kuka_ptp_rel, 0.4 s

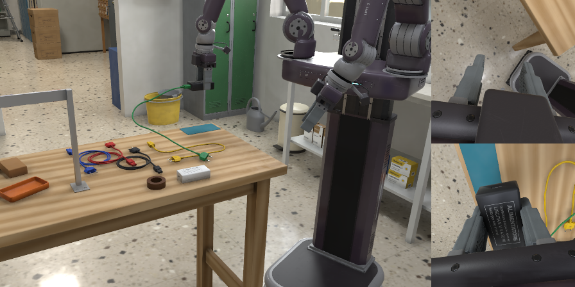R joints 62 19 28 110 5 21 -46, 226 -481 194, 4 -1 -100, 35 94 0, 44. L joints -6 23 21 115 -99 -25 44, 428 58 217, 20 -44 -88, -91 -41 0, 49. Torso joints 800. Base. Camera 1466 555 595, -73 -57 -37, -62 78 2

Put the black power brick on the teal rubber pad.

R: PTP_REL {A1 3.66, A2 13.63, A3 3.84, A4 -8.68, A5 -4.62, A6 -7.67, A7 1.10}
R: GRIP(34.7)
L: PTP_REL {A1 0.06, A2 0.00, A3 0.01, A4 0.00, A5 -0.01, A6 -0.03, A7 -0.04}
